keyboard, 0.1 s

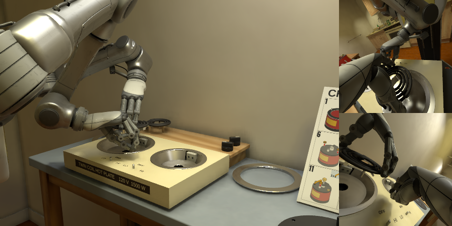R -113 312 911, 52 85 10, 83 -53 15, 0, tips 18 46 133, 26 56 135, 7 53 134, -11 45 66. L -145 282 1035, -16 98 -12, -9 11 99, 104, tips 8 15 130, 26 -118 132, 6 -121 132, -11 -119 128. Base. Camera 412, 0 23 97, 100 2 0

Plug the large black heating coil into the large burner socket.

R> thumb -1 -1 -1 L> a5 f3 s1 e1 ring 0 1 0
